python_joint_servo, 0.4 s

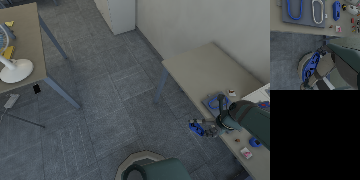R joints -47 14 123 51 78, 283 294 80, -58 24 -78, 64 -46 -62, 96, tips 16 -20 119, 21 111 121, 4 111 122. Torso joints 491. Base. Head 77 60. Camera -45 238 675, 11 48 -87, 98 -22 0
arm.servo_j([-0.824, 0.238, 2.144, 0.882, 1.359])
arm.gripper.move(0.096)
arm.move_thumb(0.016, -0.020, 0.119)
arm.move_index(0.021, 0.111, 0.121)
arm.move_middle(0.004, 0.111, 0.122)
torso.move(0.491)
base.move(0.000, 0.000, 0.000)
head.move(1.349, 1.051)

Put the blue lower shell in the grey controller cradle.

arm.servo_j([-1.135, 0.369, 1.995, 1.124, 1.826])
arm.move_thumb(0.015, -0.014, 0.121)
arm.move_index(0.020, 0.106, 0.123)
arm.move_middle(0.005, 0.109, 0.123)
